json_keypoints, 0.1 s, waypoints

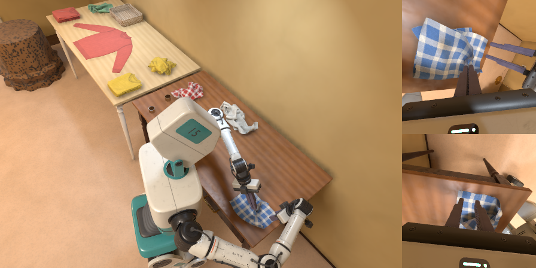R 527 -177 829, -10 29 -95, -95 -32 0, 30. L 434 -110 859, 24 -48 -85, 65 -57 50, 2. Base. Camera -40 -563 2118, 22 60 -77, 95 -31 3
{"right": {"points": [538.5, -212.0, 942.8, 550.4, -169.0, 828.6, 502.7, -185.2, 828.6]}, "left": {"points": [405.6, -52.2, 960.2, 441.2, -116.1, 864.4, 426.6, -103.5, 853.1]}, "base": [0.0, 0.0, 0.000]}

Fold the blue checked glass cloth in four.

{"right": {"points": [535.5, -205.1, 921.3, 548.0, -162.7, 806.8, 499.3, -179.2, 806.9]}, "left": {"points": [406.8, -53.2, 960.3, 441.4, -115.7, 863.3, 427.6, -104.0, 853.1]}, "base": [0.0, 0.1, 0.000]}
